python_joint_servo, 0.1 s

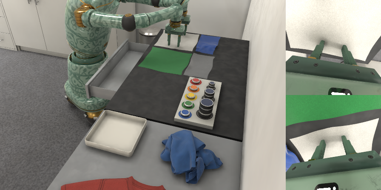R joints 118 13 -88 60 -128 117 -82, 692 -96 793, 0 -1 -100, -100 0 0, 49. L joints 107 8 -65 58 121 -135 5, 693 82 793, 0 0 -100, -100 1 0, 53. Torso joints 82. Base. Camera 1008 -1586 1553, -26 75 -61, 94 33 0
right.servo_j([2.060, 0.230, -1.530, 1.048, -2.230, 2.038, -1.429])
right.gripper.move(0.049)
left.servo_j([1.871, 0.145, -1.131, 1.012, 2.113, -2.360, 0.096])
left.gripper.move(0.053)
torso.move(0.082)
base.move(0.000, 0.000, 0.000)

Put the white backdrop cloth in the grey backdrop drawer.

right.servo_j([2.057, 0.229, -1.530, 1.045, -2.231, 2.034, -1.429])
right.gripper.move(0.045)
left.servo_j([1.868, 0.143, -1.129, 1.010, 2.107, -2.356, 0.091])
left.gripper.move(0.048)
